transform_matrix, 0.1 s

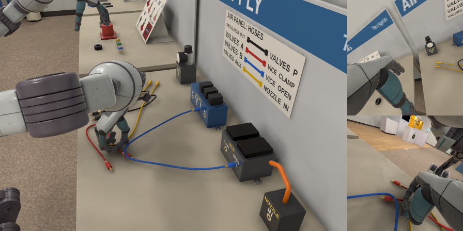R 620 -209 8, 4 -17 -98, -97 -23 0, 0, tips 24 46 133, 28 65 136, 9 54 89. L 678 380 280, 1 0 -100, -97 -25 -1, 119, tips 21 14 152, 30 -130 154, 6 -130 154. Base. Camera 515 -1000 678, 31 77 -56, 92 -38 -1
right matrix: 0.223 -0.974 0.044 0.620 -0.958 -0.228 -0.173 -0.209 0.178 -0.003 -0.984 0.008; gripper: 0.000; thumb: 0.024 0.046 0.133; index: 0.028 0.065 0.136; middle: 0.009 0.054 0.089
left matrix: 0.250 -0.968 0.007 0.678 -0.968 -0.250 -0.001 0.380 0.003 -0.007 -1.000 0.280; gripper: 0.119; thumb: 0.021 0.014 0.152; index: 0.030 -0.130 0.154; middle: 0.006 -0.130 0.154
base: 0.000 0.000 0.000

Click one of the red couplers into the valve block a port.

right matrix: 0.124 -0.992 0.026 0.610 -0.976 -0.127 -0.177 -0.198 0.179 -0.003 -0.984 0.007; thumb: 0.025 0.055 0.129; index: 0.030 0.057 0.131; middle: 0.009 0.054 0.085
